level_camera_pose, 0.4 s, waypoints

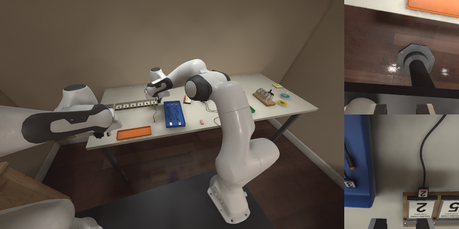R -120 630 865, -3 99 13, -98 0 -19, 30. L -351 516 398, 0 100 0, 93 0 36, 30. Camera 720, 0 68 73, 100 0 0
R470658466497599513402500481030 L412629349500600500593500536030

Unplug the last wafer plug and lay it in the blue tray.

R461670467497599513402500479030
